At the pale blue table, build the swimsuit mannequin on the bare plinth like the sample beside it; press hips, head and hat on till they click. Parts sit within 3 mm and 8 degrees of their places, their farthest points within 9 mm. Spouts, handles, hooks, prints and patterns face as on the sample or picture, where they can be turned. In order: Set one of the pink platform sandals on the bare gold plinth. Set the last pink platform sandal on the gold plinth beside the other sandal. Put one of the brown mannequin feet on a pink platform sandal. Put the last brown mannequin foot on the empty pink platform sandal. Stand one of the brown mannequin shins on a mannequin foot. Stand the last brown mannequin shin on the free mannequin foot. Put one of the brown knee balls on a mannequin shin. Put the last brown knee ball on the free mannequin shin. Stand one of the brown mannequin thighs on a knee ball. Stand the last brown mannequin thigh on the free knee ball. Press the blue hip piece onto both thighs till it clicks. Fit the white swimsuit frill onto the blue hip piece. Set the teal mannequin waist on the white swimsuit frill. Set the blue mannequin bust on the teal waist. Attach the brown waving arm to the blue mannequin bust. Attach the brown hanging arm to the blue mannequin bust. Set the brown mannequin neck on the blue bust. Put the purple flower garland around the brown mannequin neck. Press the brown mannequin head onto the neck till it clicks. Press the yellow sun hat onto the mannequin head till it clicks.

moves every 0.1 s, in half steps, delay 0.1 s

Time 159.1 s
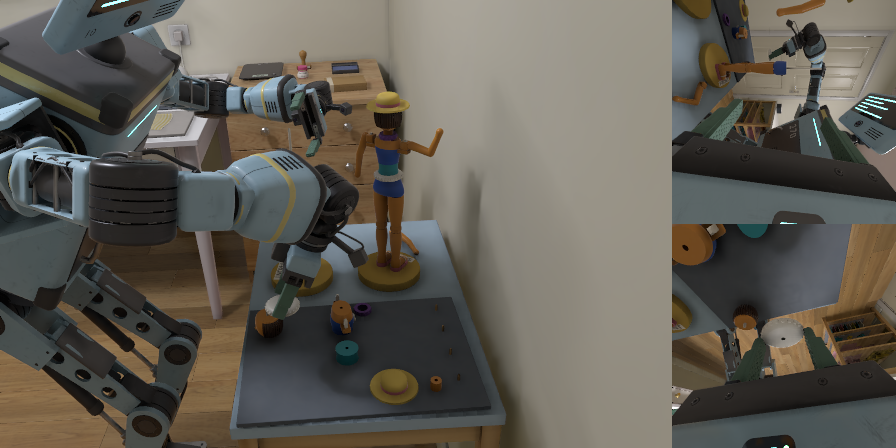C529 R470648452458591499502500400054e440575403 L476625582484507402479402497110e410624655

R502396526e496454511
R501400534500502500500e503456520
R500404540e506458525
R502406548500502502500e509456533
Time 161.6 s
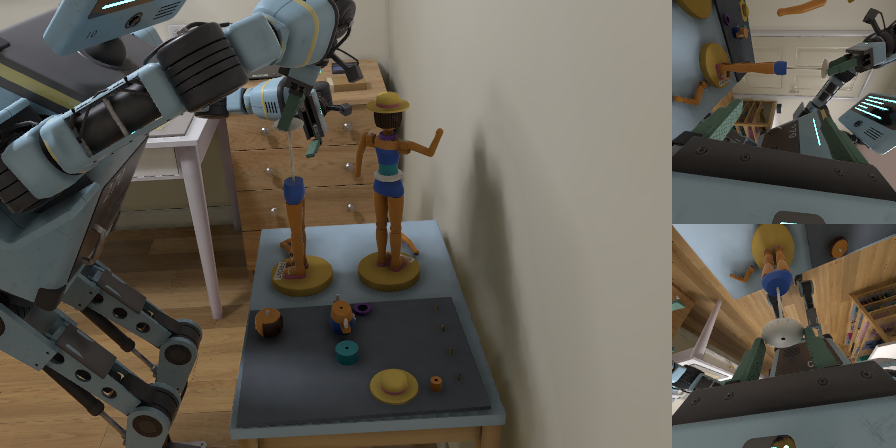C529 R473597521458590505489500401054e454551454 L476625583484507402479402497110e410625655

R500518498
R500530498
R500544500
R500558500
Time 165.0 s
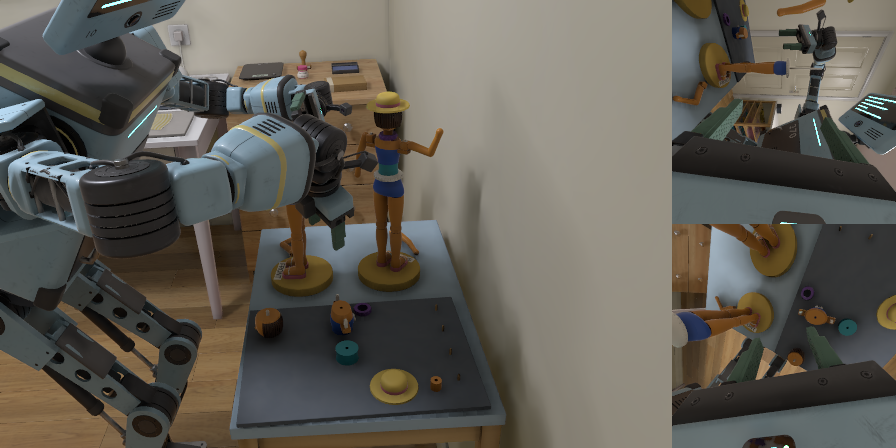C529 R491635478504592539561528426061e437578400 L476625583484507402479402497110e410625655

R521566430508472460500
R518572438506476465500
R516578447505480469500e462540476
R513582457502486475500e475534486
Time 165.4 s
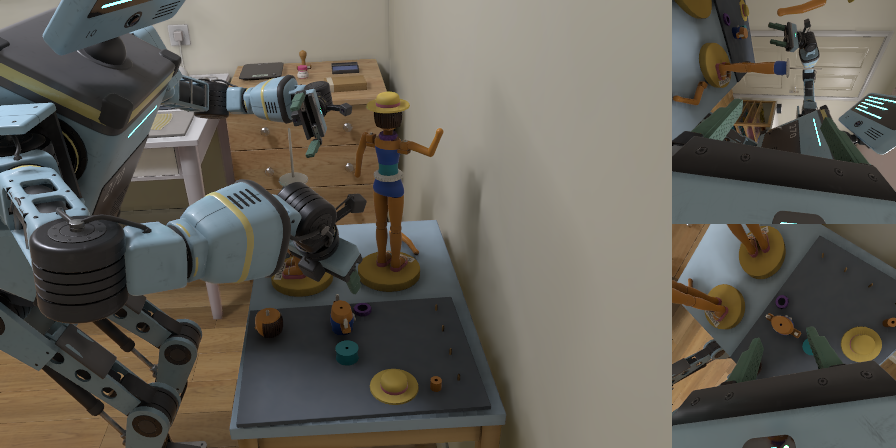C529 R495648464519586547580514442061e425589389 L476625583484507402479402497110e410625655

R509584470501490482500e489534496
R505578481500492490500
R502560489501496494500
R502538498
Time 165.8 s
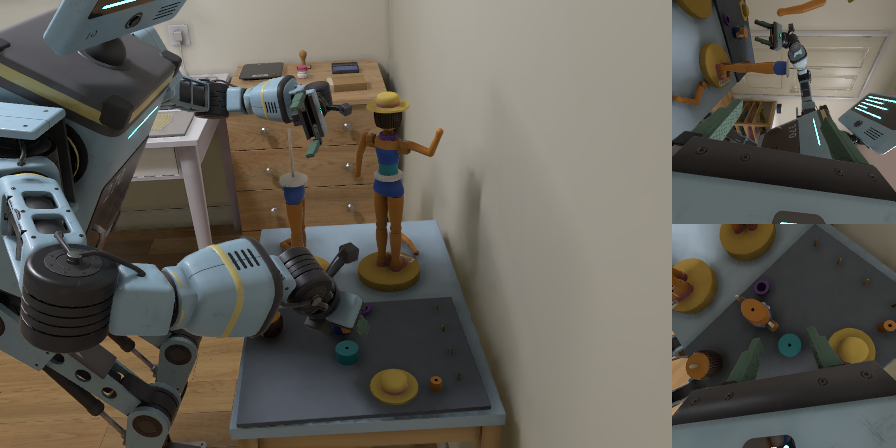C529 R498668455528581552587501451061e422597387 L476625583484507402478402497110e410625655

R500516500
hold
hold
hold
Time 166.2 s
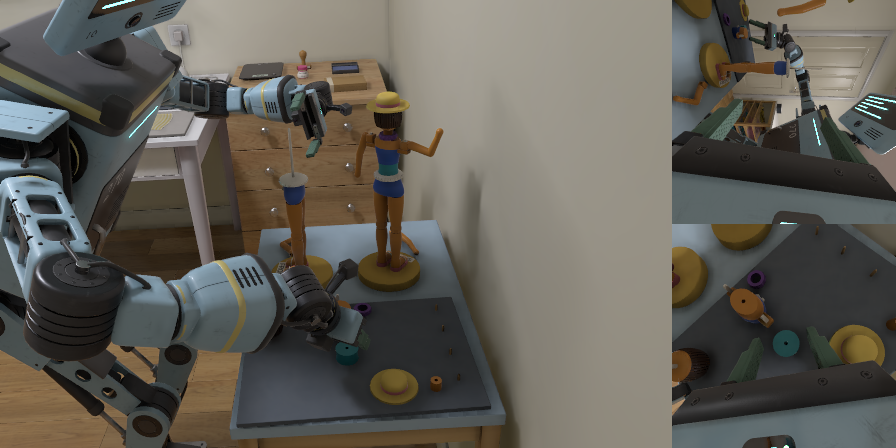C529 R498673455529580552588500452061e422599388 L476625583484507402479402497110e410625655

hold
R500510500500500500497
R500522500
R500530500500502500497
R500530500
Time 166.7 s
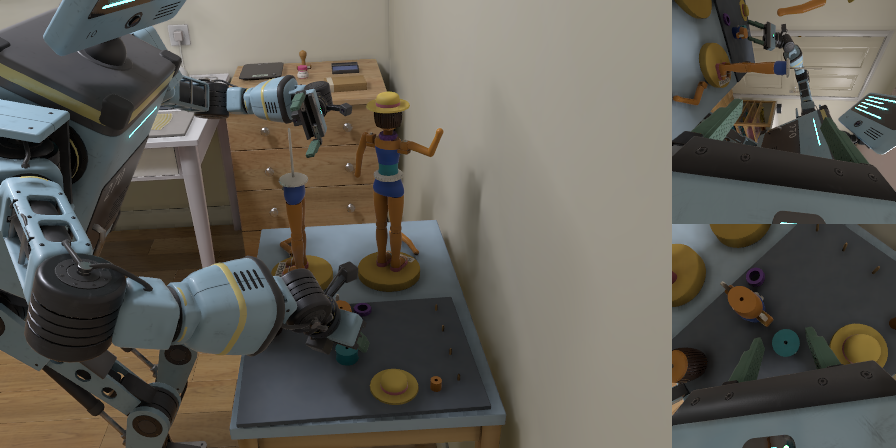C529 R498675455529580552588500452058e422600388 L476625583484507402479402497110e410625655

R500524500500500500497
R500516500
R500508500
hold
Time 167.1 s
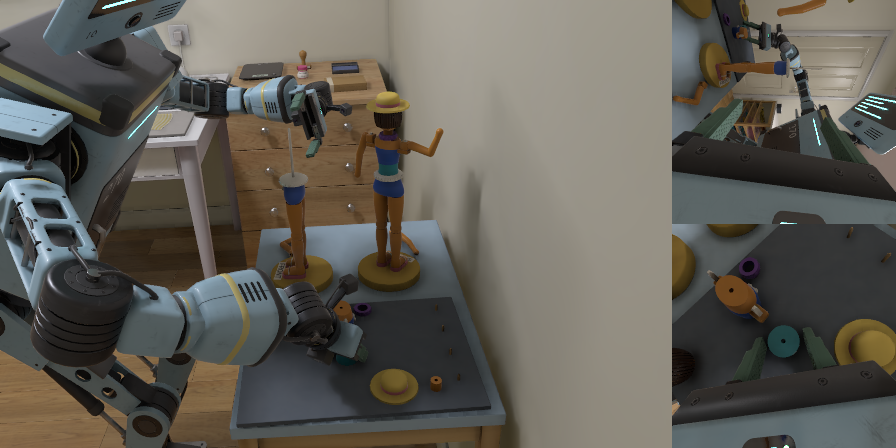C529 R498680455529580552587500451052e423603389 L476625583484507402479402497110e410625655

hold
R500500500500500500497
hold
R500500500500500500497
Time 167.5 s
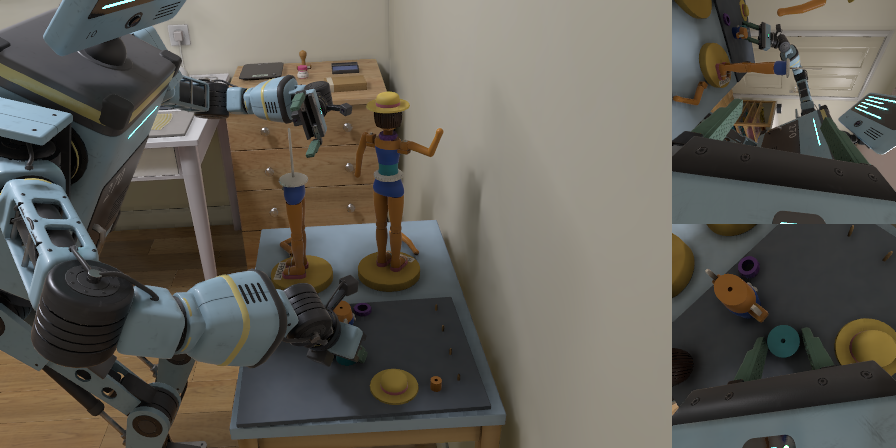C529 R498680455529580552587500451049e423603389 L476625583484507402479402497110e410625655

hold
R500500500500500500497
hold
R500500500500500500497
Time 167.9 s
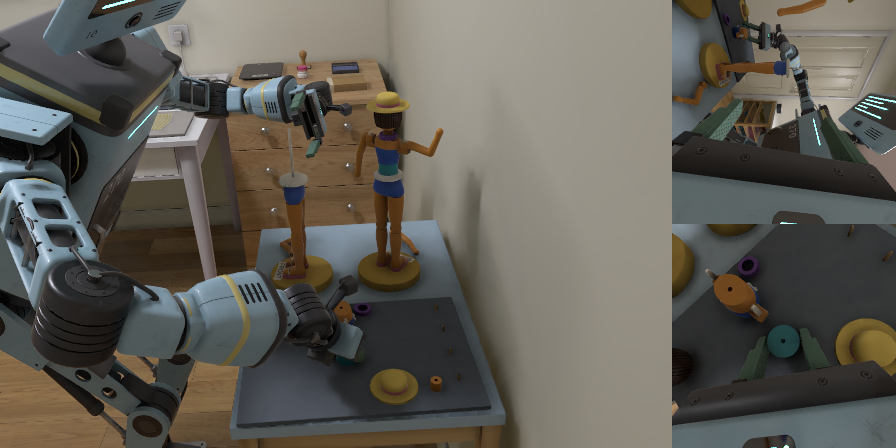C529 R498680455529580552587500451043e423603389 L476625583484507402479402497110e410625655

hold
R500500500500500500497
hold
R500496500
R500480500
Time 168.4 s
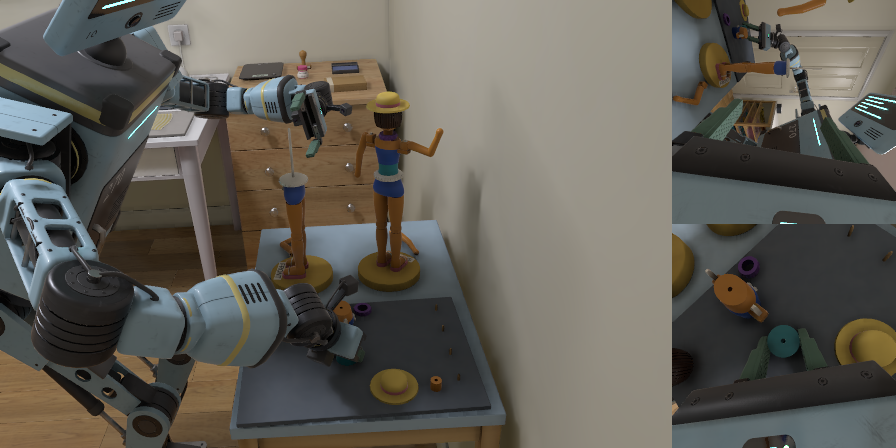C529 R498680455529580552587500451040e423603389 L476625583484507402479402497110e410625655

R500456500e497472492
R500432500
R500414502
R500402502
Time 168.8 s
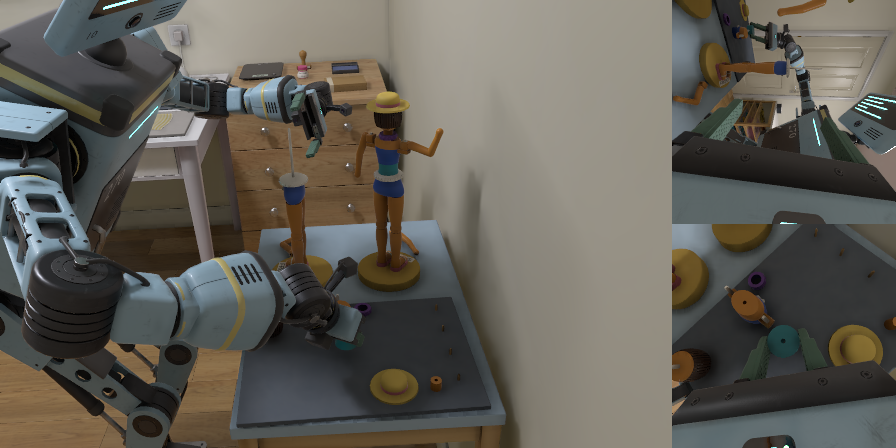C529 R498669455529580552587500451040e422598388 L476625583484507402479402497110e410625655

R497396507
R496394511
R496394515e493460495
R495396519500502502500e498458498
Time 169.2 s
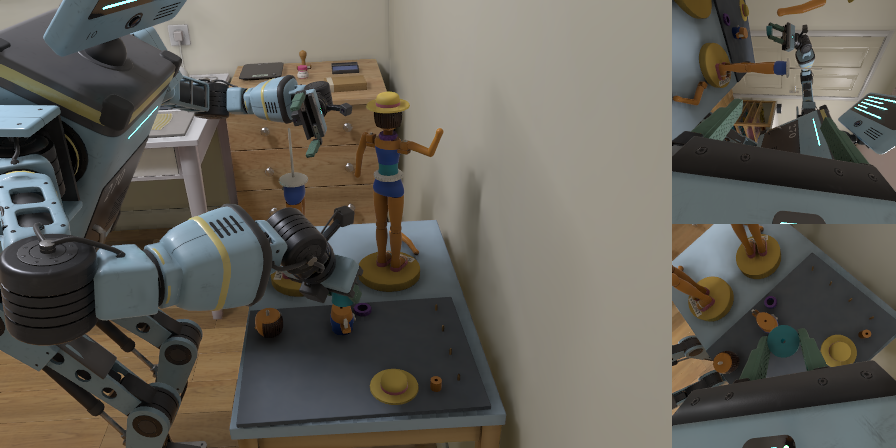C529 R497647456529580552587500451040e419591385 L476625583484507402479402497110e410625655

R492398526e505462503
R489400534e507466505
R488402540500502500500e511466508
R485406547e514462512
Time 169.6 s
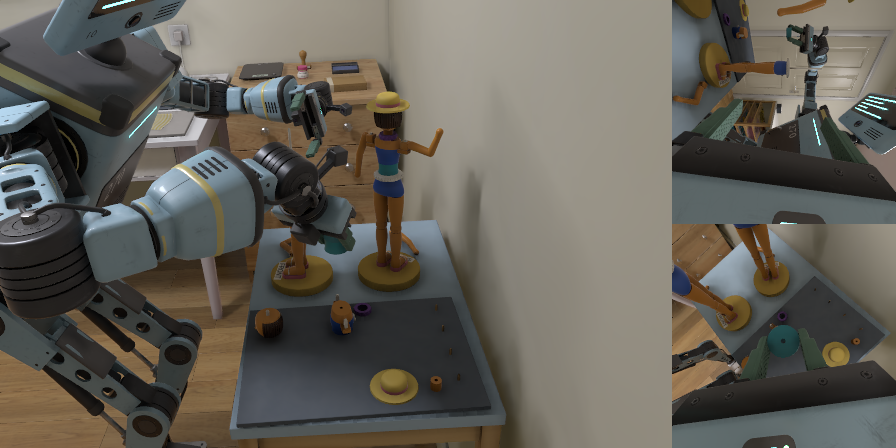C529 R496627461529581552587500450040e419583386 L476625583484507402479402497110e410625655

R483414555500502500500e521458519
R478420564500504500500
R475426571500504500500
R474434579500504500500
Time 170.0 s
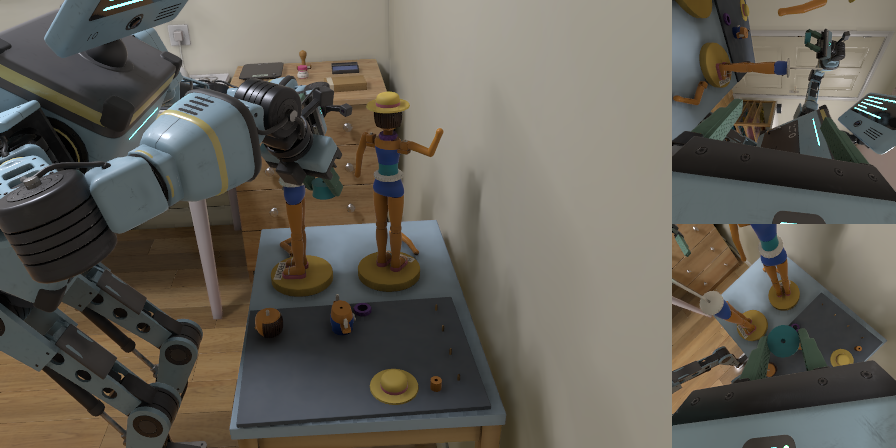C529 R491606475531581550585500448040e423574389 L476625583484507402479402497110e410625655

R473444585502504500500
R470454590502504500500e536450545
R466464594500504500500
R467474596500506500500
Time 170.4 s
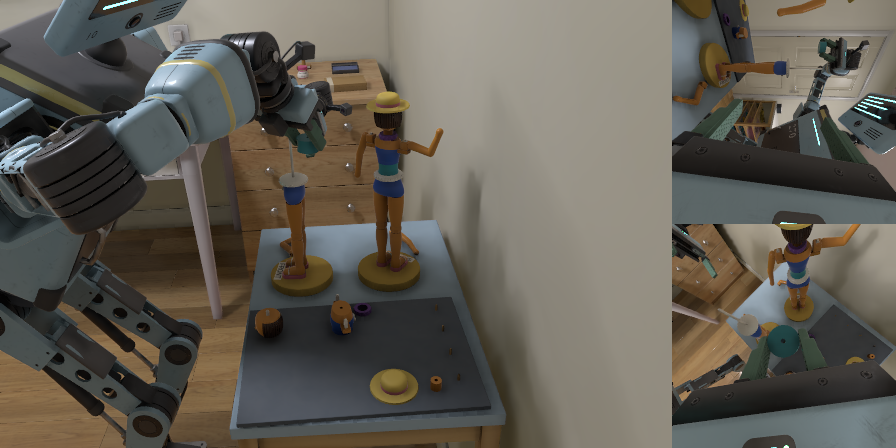C529 R486595491532580550584500445040e431565398 L476625582484507402479402497110e410625655

R467482596
R468490594502504500500e535458567
R471502586500506500500e531462566
R479514560500504500500e522478549
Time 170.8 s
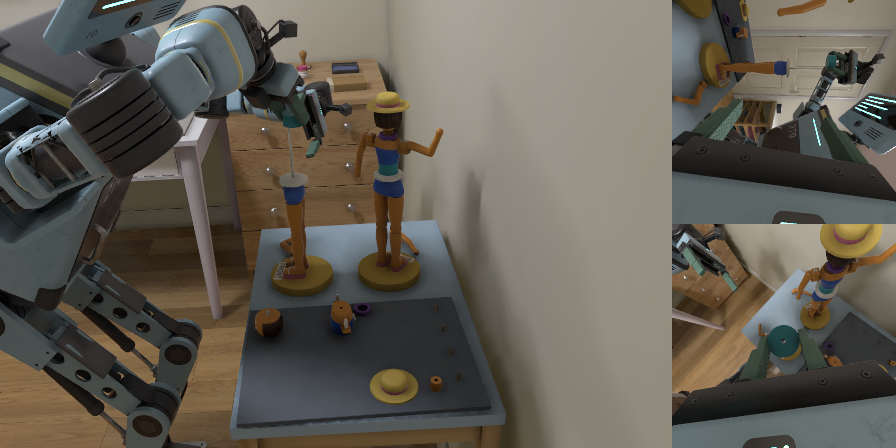C529 R479591512534580549582500442040e439555412 L476625582484507402479402497110e410625655

R487522534
R494514513
R498506502
hold
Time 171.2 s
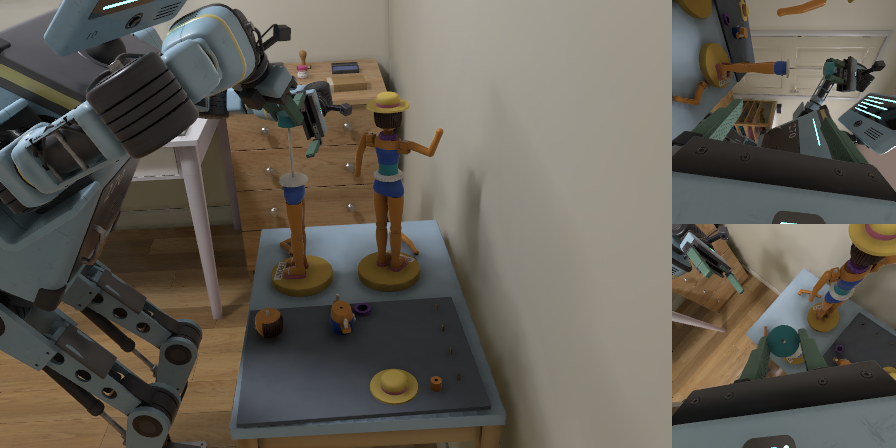C529 R475594521535580548581500441040e443552419 L476625583484507402479402497110e410625655

hold
hold
R500504500
R500510500
R500512500
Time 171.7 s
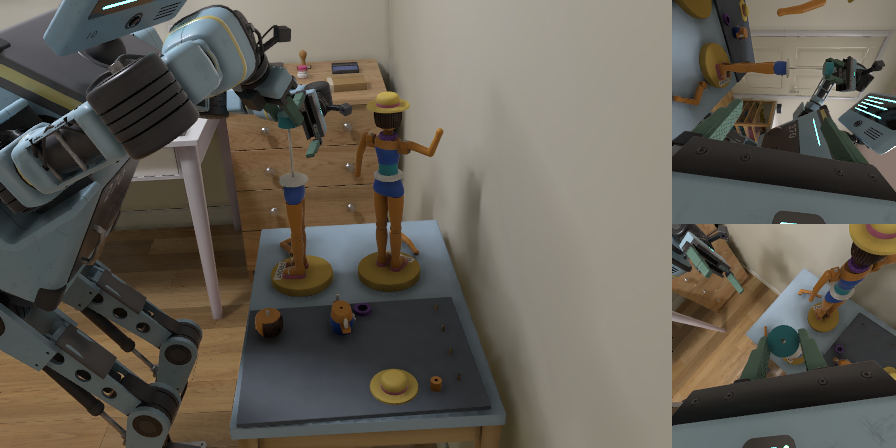C529 R475595521535580548581500441040e443552419 L476625583484507402479402497110e410625655

R500512500
R500516500
R500522500
R500536500
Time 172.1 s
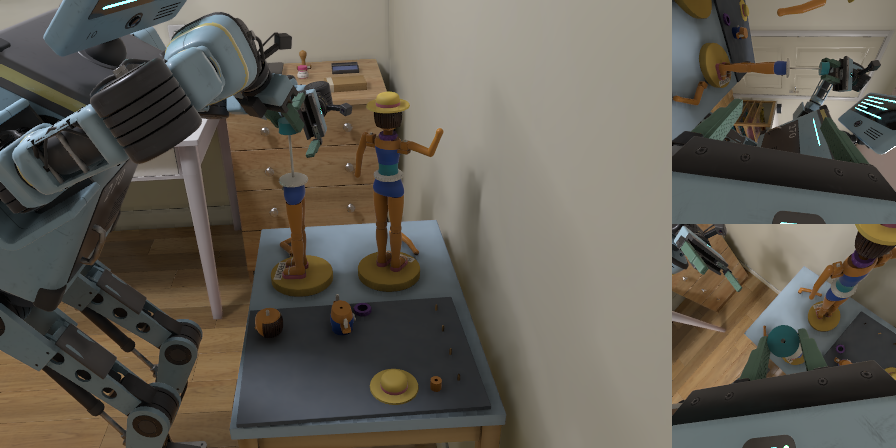C529 R475598521535580548581500441040e444554419 L476625583484507402479402497110e410625655

R500550500
R500560500e510520500
R500562500
R500560500
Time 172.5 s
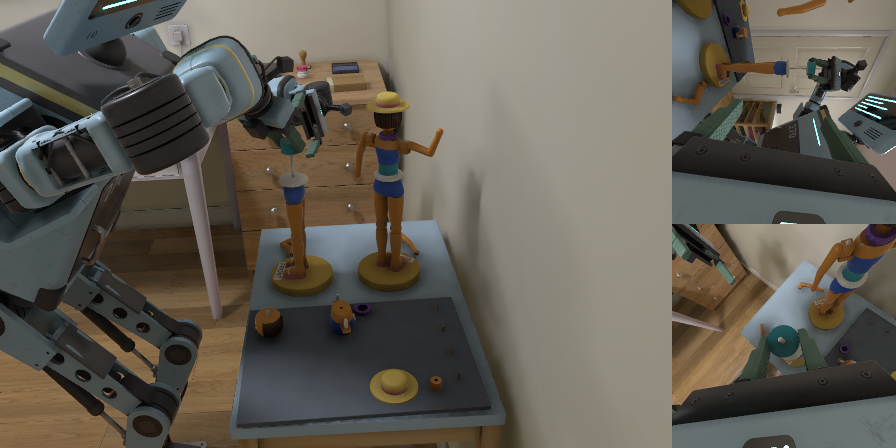C529 R475610521535580548581500441040e446558419 L476625583484507402479402497110e410625655

R500554500
R500540500
R500526500
R500516500
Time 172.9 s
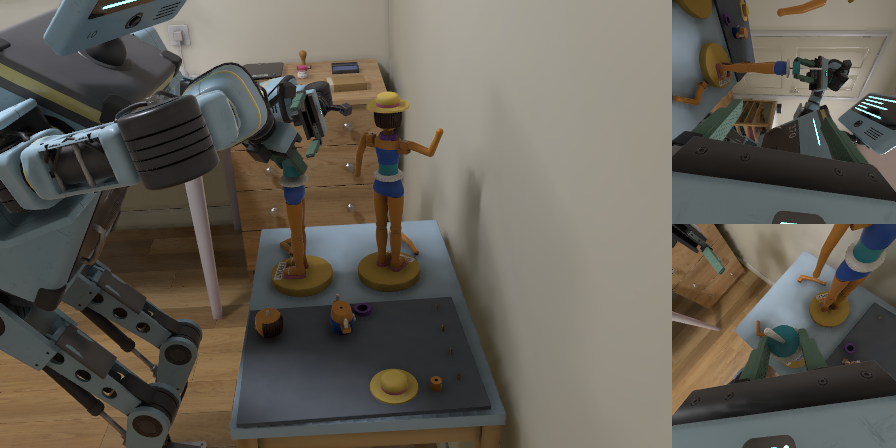C529 R475620521535580548581500441040e448564419 L476625583484507402479402497110e410625655

R500514500
hold
hold
R500504500498500500514
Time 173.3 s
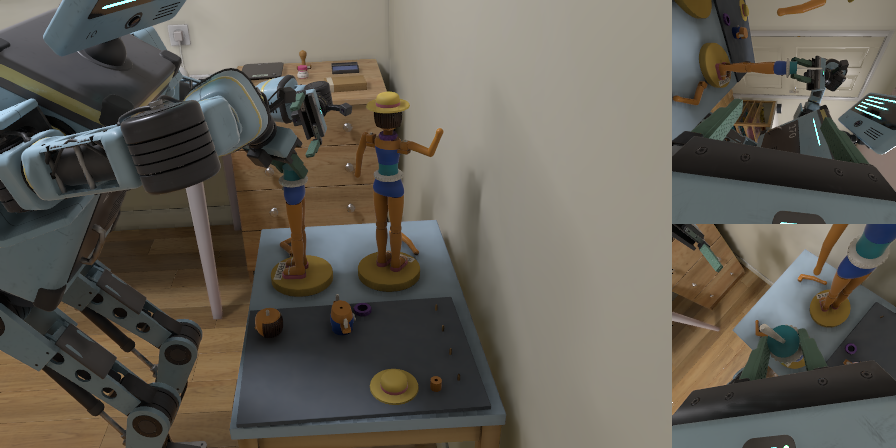C529 R475622521535580548581500441040e449565419 L475625583484507402478402497110e410625655

hold
R500502500
hold
R498498498
R492484491e491488491
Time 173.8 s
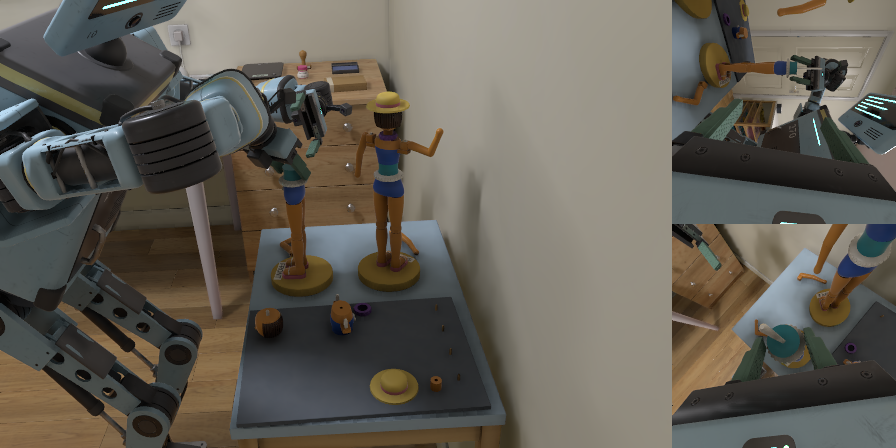C529 R475622521535580548581500441054e449565419 L476625583484507402479402497110e410625655

R489470482502502500500e481480481
R486460474502504502500e474474474
R487460470501510508500e476482474
R498474464503524520500e480492479
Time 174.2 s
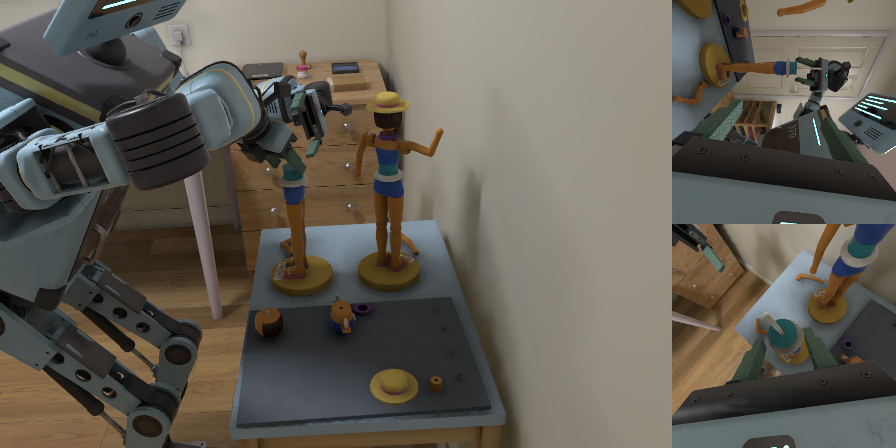C529 R473617518536580548580501440054e445562416 L476625583484507402478402497110e410625655

R512492460505540530500e485496482
R520504460505550534500e492500489
R522512462506554536500e495500493
R522514462505556534500
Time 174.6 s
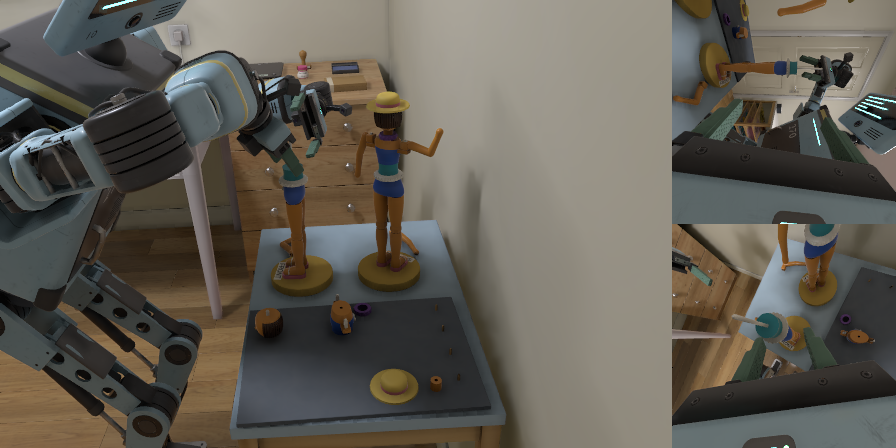C529 R475614510532585542559516421054e442560412 L476625582484507402479402497110e410625655

R524516462503556532500
R524518462503556532500
R524520462501556530500
R522522460498558529500e500494502
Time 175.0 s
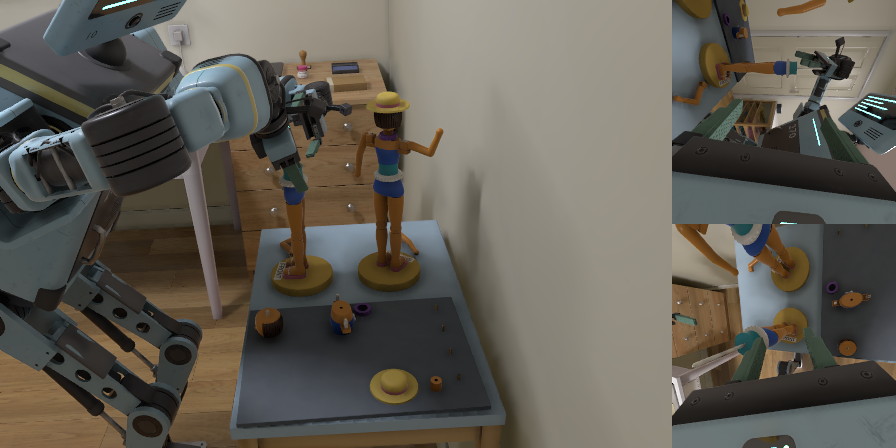C529 R480617501525591532516529406054e442561411 L476625583484507402479402497110e410625655

R522524462498560527500
R524526462498560525500
R524530462498560523500
R522536462495560521500
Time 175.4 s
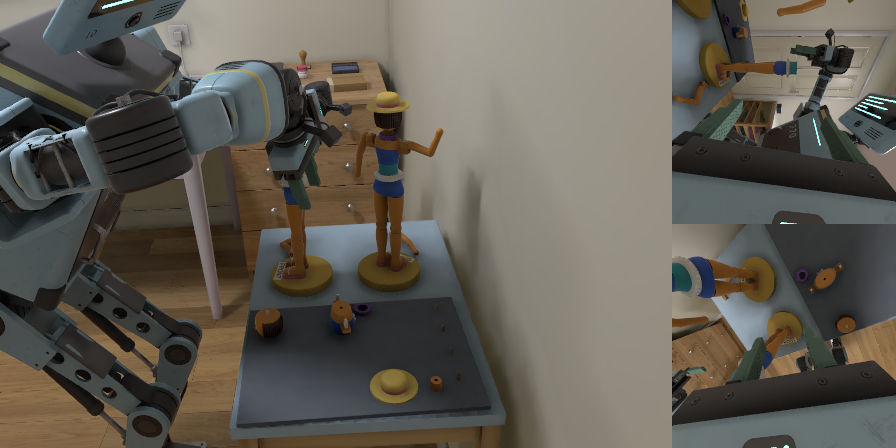C529 R485622493517596522468527409054e442561412 L476625583484507402479402497110e410625655

R522540462493560521500e510504511
R522546460493562519500e510504513
R524552462492562515500e512510512
R522566462492558513500e516520514
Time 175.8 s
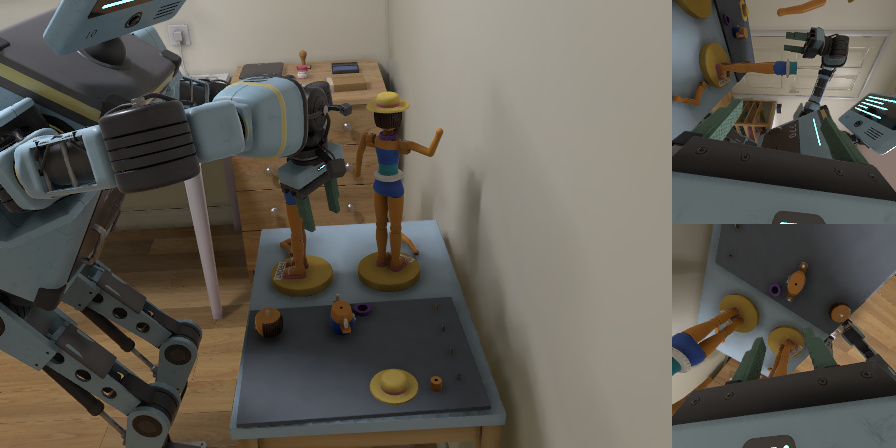C529 R490631484510599511427515433054e445563414 L476625583484507402479402497110e410625655

R521574466492554513500
R518582471491546509500
R515584477491538508500
R508584485495526505500e519536517
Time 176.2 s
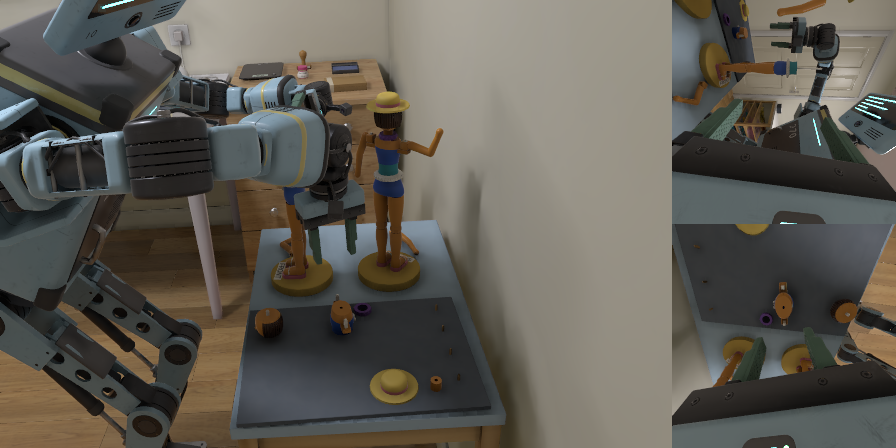C529 R494647477503600502406503467054e448569417 L476625583484507402479402497110e410625655

R504580489496516503500e514534512
R503564493498508500500e509530509
R502546498
R502522500500502498500
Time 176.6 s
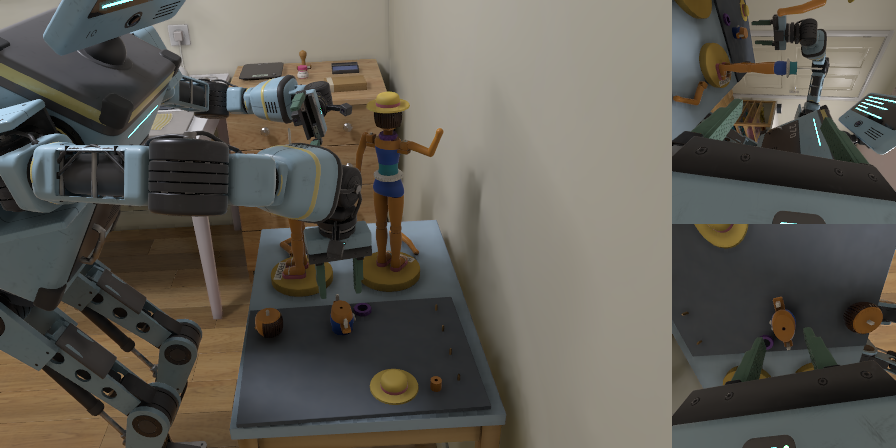C529 R495664474500600499402500481054e452577420 L476625582484507402479402497110e410625655

hold
R498500500500500500500
hold
R500500500
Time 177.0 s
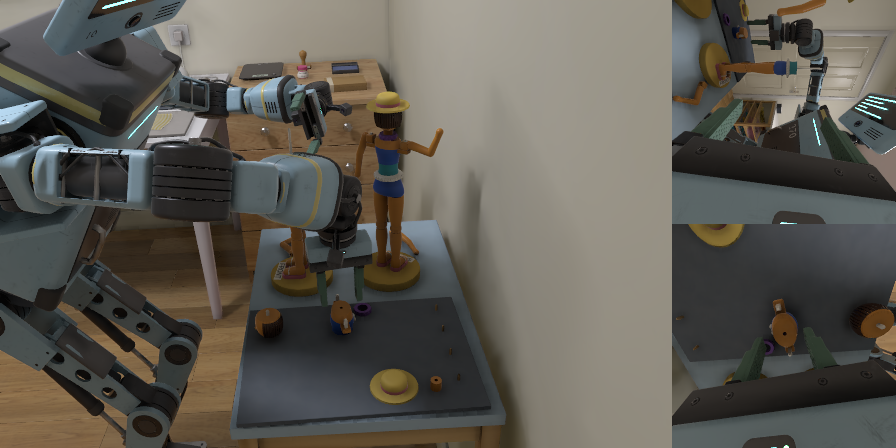C529 R496667474500600499402500482054e452578420 L476625583484507402479402497110e410625655

hold
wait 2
R500512500
R500526500
R500534500
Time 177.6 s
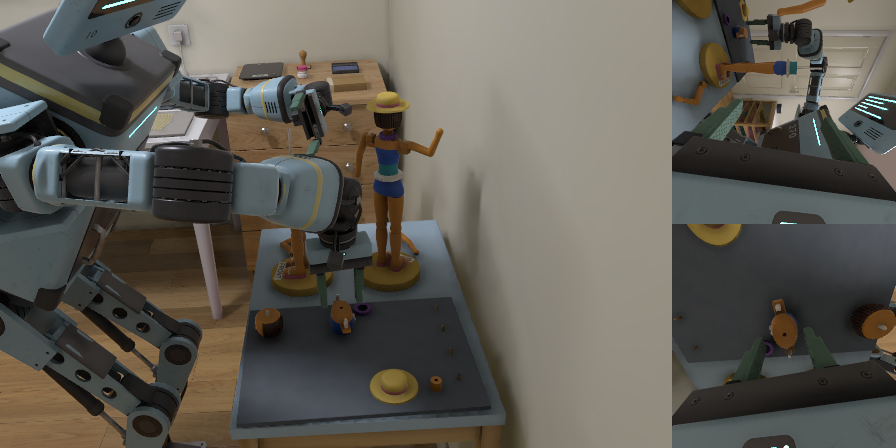C529 R496667474500600499402500482054e452579420 L476625583484507402479402497110e410625655

R500534500
R500528500
R500518500
hold
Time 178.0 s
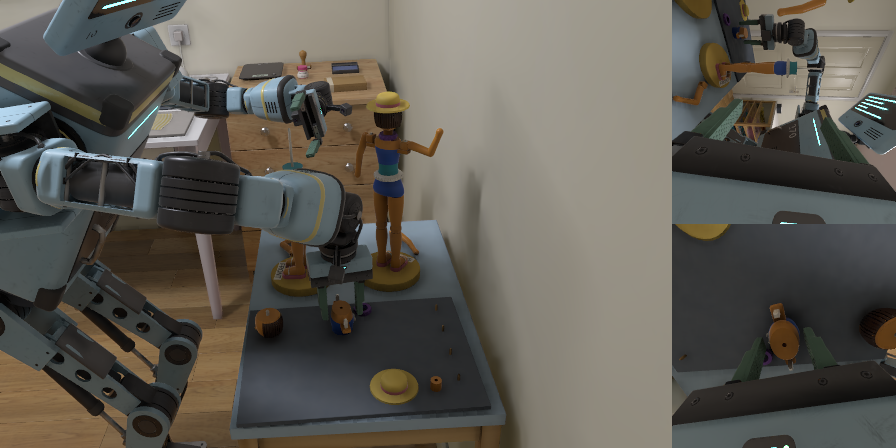C529 R496675474500600499402500482054e453583421 L476625583484507402479402497110e410625655

hold
hold
R500500500500498500497
hold
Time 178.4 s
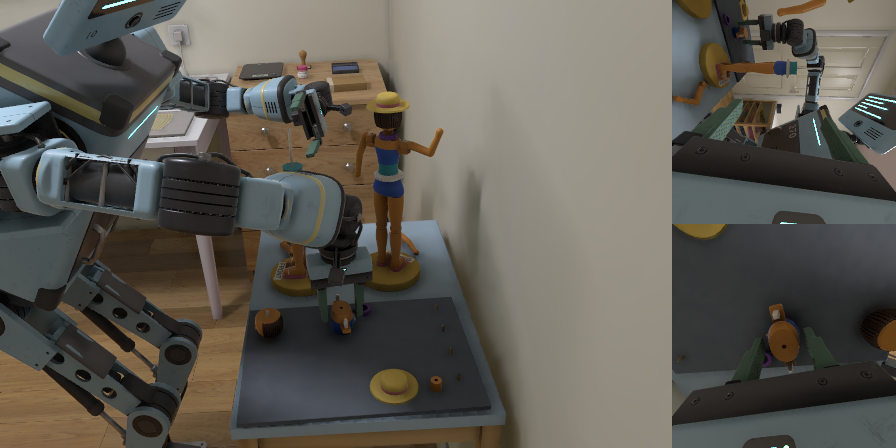C529 R495675474500600499402500481052e454584422 L476625583484507402479402497110e410625655

R500500500500500500497
hold
R500500500500500500497
hold
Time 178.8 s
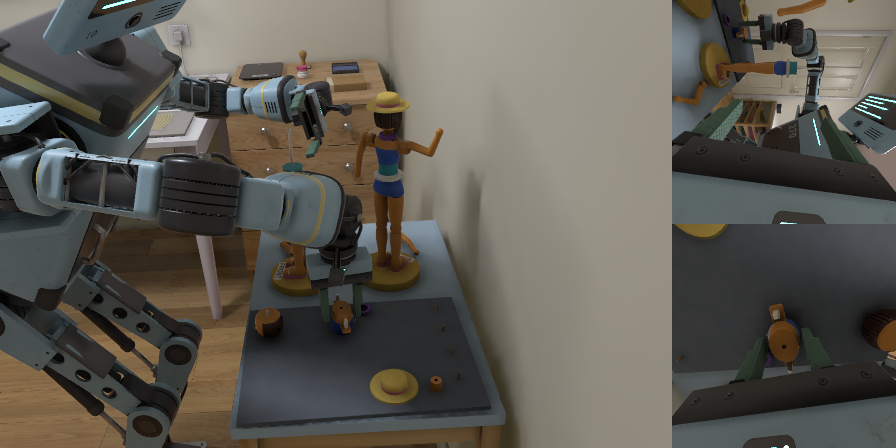C529 R495675474500600499402500481045e454584422 L476625583484507402479402497110e410625655

R500500500500500500497
hold
R500500500500500500497
hold
R500488500
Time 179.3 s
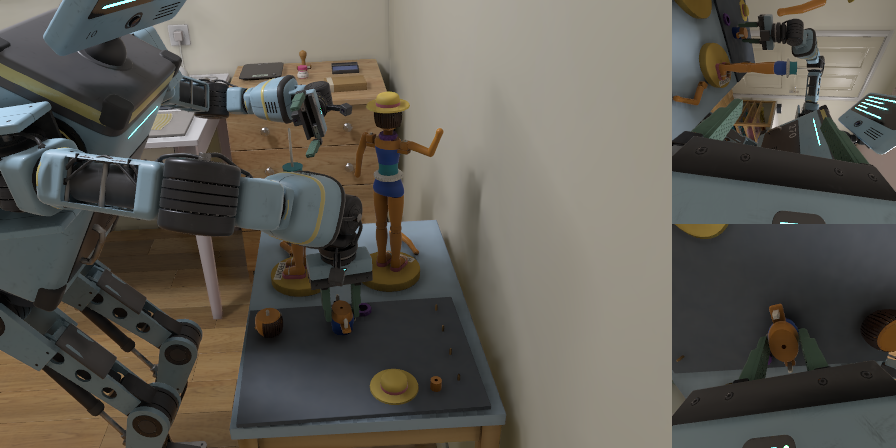C529 R495676474500600499402500481041e454584422 L476625583484507402479402497110e410625655

R500468500e495476495
R500440500e493462493
R500418500e488454488
R500402502500498500500e484446488
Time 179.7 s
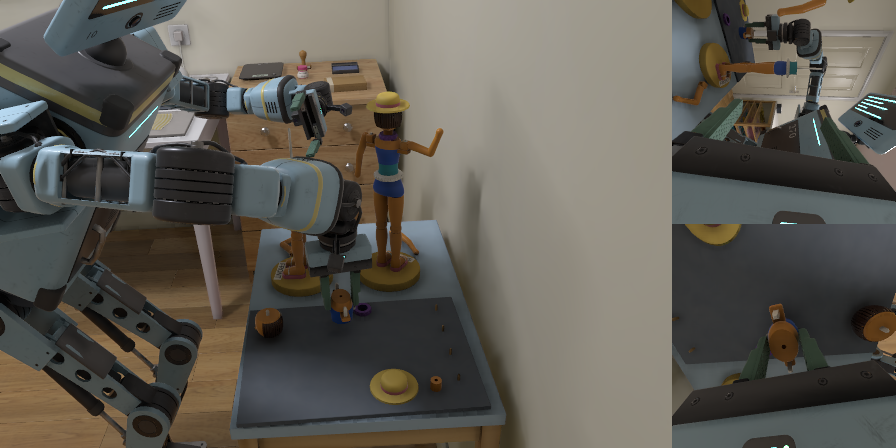C529 R496666474500600499402500481041e453579421 L476625583484507402479402497110e410625655

R499396504500494500500e485446492
R497392507500488502500e482452491
R498388511500484500500e483450497
R494392513500478500500e486454502
